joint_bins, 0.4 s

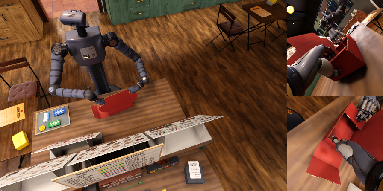R joints 56 24 -70 93 66 -78 -33, 487 -35 67, 11 -30 -95, -5 95 -31, 0, tips 64 95 79, 23 81 105, 5 84 111, -13 78 106, -32 69 91. L joints 1 39 -2 93 111 -67 -95, 467 234 70, 35 -52 -78, -10 81 -58, 54, tips 14 -13 124, 21 -82 125, 4 -82 125, -12 -79 122, -27 -81 109. Torso joints 727. Base. Camera 1353 106 1382, -54 17 -82, 31 95 -1

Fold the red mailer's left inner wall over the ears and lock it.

129 128 128 128 128 127 129 0 128 128 128 128 128 128 128 128 128 127 129 129 128 128 128 126 140 110 155 72 158 151 112 128 125 127 128 129 128 128 130 128 128 129 128 128 129 128 128 128 128 128
